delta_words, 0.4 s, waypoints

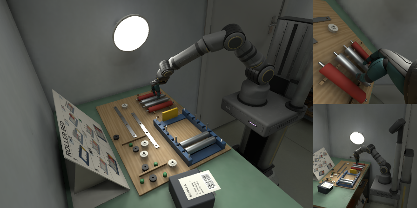R -20 567 940, 4 100 -5, -47 6 88, 20, tips 13 17 104, 13 62 105, 6 37 62. Base. Camera 647, -2 55 83, 100 4 0

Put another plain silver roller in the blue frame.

R left 3 down 36 away 5 tipaway 1 tipleft 1 open 1t500501500i500499500m500500500 B500500500
